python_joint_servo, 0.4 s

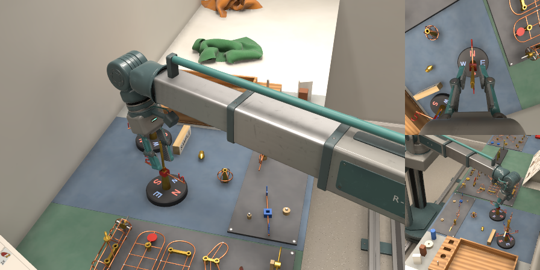R joints 21 91 165 165 1 -108 2, 727 -257 99, -26 11 -96, 39 92 0, 27. Torso joints 618. Base. Camera 365 483 784, 26 -75 -61, -96 -29 -5
arm.servo_j([0.365, 1.590, 0.165, 0.165, 0.010, -1.879, 0.038])
arm.gripper.move(0.027)
torso.move(0.618)
base.move(0.000, 0.000, 0.000)

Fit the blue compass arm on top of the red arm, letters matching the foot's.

arm.servo_j([0.375, 1.707, 0.158, 0.158, 0.023, -1.982, 0.089])
arm.gripper.move(0.030)
